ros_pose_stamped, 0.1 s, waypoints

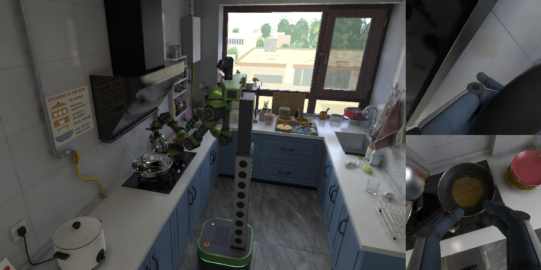R 481 -324 486, 56 -13 -82, -24 -97 -1, 34, tips 0 -26 145, 12 25 146, -12 25 147. L 749 -93 601, 95 1 -30, -25 -51 -82, 0, tips 0 15 147, 12 36 60, -12 34 58. Base. Camera -236 1931 1437, 21 -90 -38, -97 -23 0
right_pose: {position: {x: 0.4815, y: -0.3239, z: 0.4861}, orientation: {x: 0.946, y: -0.116, z: 0.300, w: 0.034}}
right_gripper: {position: 0.0340}
right_thumb: {thumb_x: 0.0000, thumb_y: -0.0263, thumb_z: 0.1455}
right_index: {index_x: 0.0115, index_y: 0.0246, index_z: 0.1464}
right_middle: {middle_x: -0.0115, middle_y: 0.0248, middle_z: 0.1466}
left_pose: {position: {x: 0.7491, y: -0.0928, z: 0.6008}, orientation: {x: -0.702, y: 0.397, z: -0.512, w: 0.296}}
left_gripper: {position: 0.0000}
left_thumb: {thumb_x: 0.0000, thumb_y: 0.0151, thumb_z: 0.1474}
left_index: {index_x: 0.0115, index_y: 0.0357, index_z: 0.0604}
left_middle: {middle_x: -0.0115, middle_y: 0.0335, middle_z: 0.0582}
base: {forward: 0.0000, left: 0.0000, turn_left: 0.000}

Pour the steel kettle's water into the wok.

right_pose: {position: {x: 0.4801, y: -0.3229, z: 0.4871}, orientation: {x: 0.946, y: -0.113, z: 0.301, w: 0.035}}
right_gripper: {position: 0.0342}
right_thumb: {thumb_x: 0.0000, thumb_y: -0.0268, thumb_z: 0.1453}
right_index: {index_x: 0.0115, index_y: 0.0246, index_z: 0.1465}
right_middle: {middle_x: -0.0115, middle_y: 0.0253, middle_z: 0.1468}
left_pose: {position: {x: 0.7466, y: -0.0923, z: 0.6043}, orientation: {x: -0.714, y: 0.397, z: -0.500, w: 0.288}}
left_thumb: {thumb_x: 0.0000, thumb_y: 0.0113, thumb_z: 0.1462}
left_index: {index_x: 0.0115, index_y: 0.0047, index_z: 0.0234}
left_middle: {middle_x: -0.0115, middle_y: -0.0154, middle_z: 0.0202}
base: {forward: 0.0003, left: -0.0001, turn_left: 0.000}
